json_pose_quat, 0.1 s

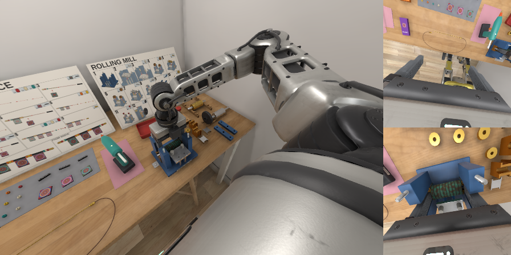R 375 -184 66, 0 0 -100, 0 -100 0, 80. L 342 207 352, 0 0 -100, 0 -100 0, 110. Base. Head -40 46. Camera 102 -52 461, 53 -45 -72, -64 -77 0
{"right": {"position": [0.375, -0.184, 0.066], "rotation": [0.001, 1.000, -0.001, 0.002], "gripper": 0.080}, "left": {"position": [0.342, 0.207, 0.352], "rotation": [0.000, 1.000, 0.001, 0.000], "gripper": 0.110}, "base": [0.000, 0.000, 0.000], "head": [-0.699, 0.804]}

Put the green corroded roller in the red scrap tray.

{"right": {"position": [0.376, -0.183, 0.066], "gripper": 0.040}, "left": {"position": [0.343, 0.207, 0.351]}}
